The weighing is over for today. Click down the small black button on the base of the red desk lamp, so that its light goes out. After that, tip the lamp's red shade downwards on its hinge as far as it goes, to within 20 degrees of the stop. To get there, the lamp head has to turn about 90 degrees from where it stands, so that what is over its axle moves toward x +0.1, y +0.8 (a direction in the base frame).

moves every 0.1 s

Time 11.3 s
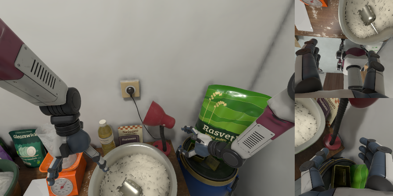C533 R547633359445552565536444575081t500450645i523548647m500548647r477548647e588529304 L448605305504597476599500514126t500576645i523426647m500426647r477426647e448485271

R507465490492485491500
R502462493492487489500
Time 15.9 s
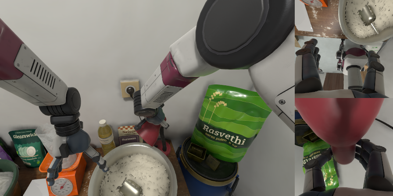C533 R514608368528579554433476570050t500465645i523534647m500533647r477533647e532504294 L448604305504597476599500514126t500576645i523426647m500426647r477426647e448485270

R494503498500487485500e502512507
R494503497500487485500e498510504
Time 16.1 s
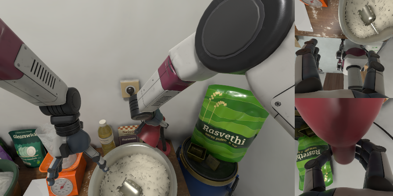C533 R513609368531576557425484564050t500465645i523534647m500533647r477533647e532506296 L448605305504597476599500514126t500576645i523426647m500426647r477426647e448485270

R495503497500489487500e496509503
R497502497500492490500e499507503
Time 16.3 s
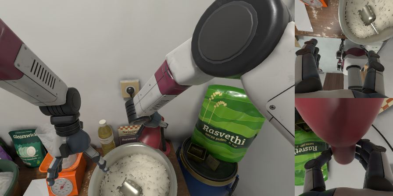C533 R512609367534572560417493556050t500465645i523534647m500533647r477533647e532508296 L448604305504597476599500514126t500576645i523426647m500426647r477426647e448485270

R498501498500496494500
hold
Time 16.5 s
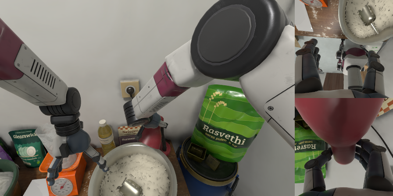C533 R511610367535571561416495554050t500465645i523534647m500533647r477533647e531509297 L448604305504597476599500514126t500576645i523426647m500426647r477426647e448485270

R500500500
hold
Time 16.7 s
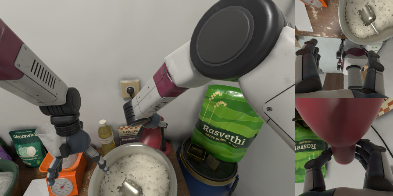C533 R511610367535571561416495554050t500465645i523534647m500533647r477533647e531510297 L448605305504597476599500514126t500576645i523426647m500426647r477426647e448485270

hold
Rt500517496i500491498m500491498r500491498
Rt500506499i500497500m500497500r500497500
Rt500499500i500501500m500501500r500501500
Rt500498500i500502500m500502500r500502500
Rt500497500i500503500m500503500r500503500
Rt500496500i500504500m500504500r500504500
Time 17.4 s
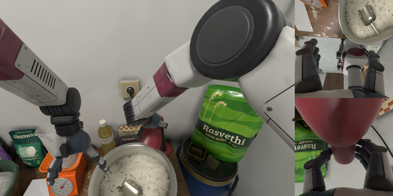C533 R511610367535571561416496554056t500462645i523536647m500536647r477536647e531510297 L448605305504597476599500514126t500576645i523426647m500426647r477426647e448485271

Rt500494500i500505500m500505500r500505500
hold
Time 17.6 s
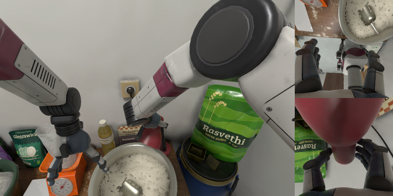C533 R512610367535571561416496554062t500460645i523539647m500539647r477539647e531510297 L448605305504597476599500514126t500576645i523426647m500426647r477426647e448485271

Rt500497500
hold
R499500499t500496500i500504500m500504500r500504500
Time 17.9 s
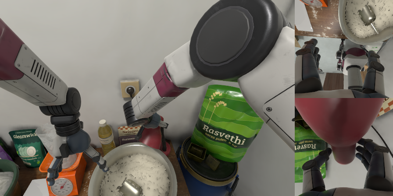C533 R511610367535571561416496554065t500458645i523541647m500540647r477540647e531510297 L448605305504597476599500514126t500576645i523426647m500426647r477426647e448485271

R498496496t500488500i500512500m500512500r500512500
R495490491t500483500i500516500m500516500r500517500e505493499
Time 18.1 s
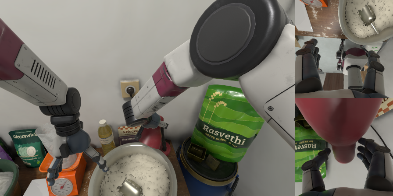C533 R511609367535571561416496554072t500455645i523544647m500544647r477544647e531509296 L448605305504597476599500514126t500576645i523426647m500426647r477426647e448485270

R491481484t500486500e510487498
R489473479e507479492
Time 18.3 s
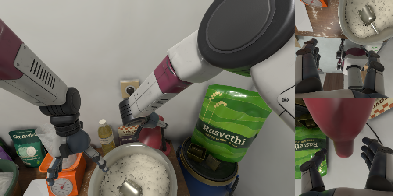C533 R509604362535571561416496554094t500443645i523556647m500555647r477556647e533506296 L448604305504597476599500514126t500576645i523426647m500426647r477426647e448485270

R497465478e507470486
R506460480e514466485
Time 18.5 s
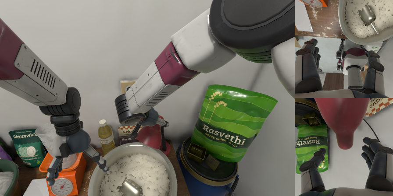C533 R508598359535571561416495554097t500442645i523557647m500557647r477557647e535500293 L448604305504597476599500514126t500576645i523426647m500426647r477426647e448485270

R509466484499500500500m500501500e521474490
R507476489e522484496
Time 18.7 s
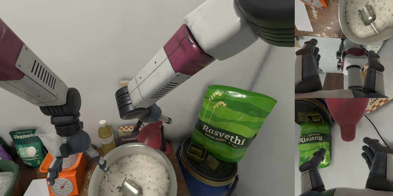C533 R510590355535571561416495553098t500442645i523557647m500557647r477558647e539494291 L448605305504597476599500514126t500576645i523426647m500426647r477426647e448485271

R504487495e514494500
Re505498500
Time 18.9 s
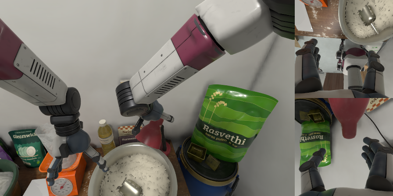C533 R511587353535571561416496554098t500441645i523557647m500557647r477558647e542492290 L448604305504597476599500514126t500576645i523426647m500426647r477426647e448485270

hold
hold
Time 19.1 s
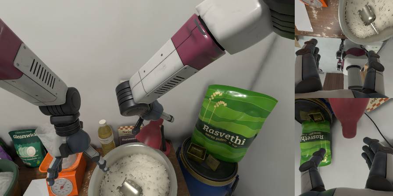C533 R511587353535571561416496554098t500441645i523557647m500557647r477558647e542492290 L448604305504597476599500514126t500576645i523426647m500426647r477426647e448485270

hold
hold
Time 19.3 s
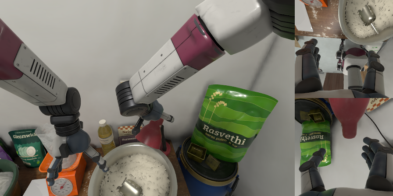C533 R511587353535571561416496554098t500441645i523557647m500557647r477558647e542492290 L448604305504597476599500514126t500576645i523426647m500426647r477426647e448485270

hold
hold
